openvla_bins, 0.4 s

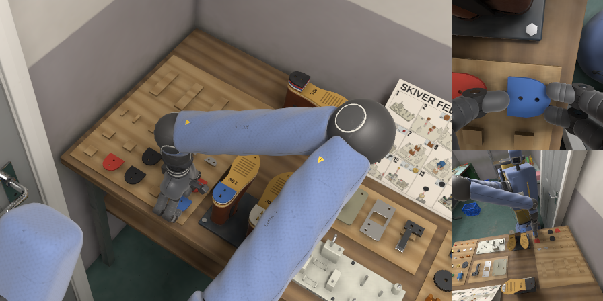R -126 144 1562, -4 55 83, -54 69 -49, 40, tips 0 -32 159, 15 30 160, -15 30 160. Base. Camera 1384, 8 -59 -81

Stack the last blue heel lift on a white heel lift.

145 101 80 128 128 128 42 128 128 128 128 128 128 128 128 128 128 128 128
